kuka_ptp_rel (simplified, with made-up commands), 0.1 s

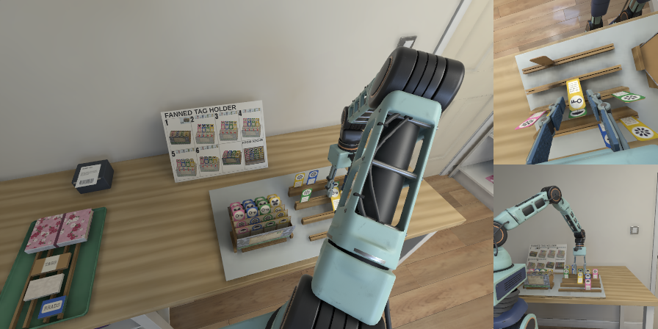R joints 44 51 10 86 -17 52 -26, 435 -345 114, -16 0 -99, 0 100 0, 52. Torso joints 444. Base. Head -15 45. Camera -1 113 783, 68 -18 -71, -26 -97 0

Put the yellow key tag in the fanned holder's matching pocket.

PTP_REL {A1 -0.08, A2 0.15, A3 -0.05, A4 0.05, A5 -0.05, A6 -0.20, A7 0.10}
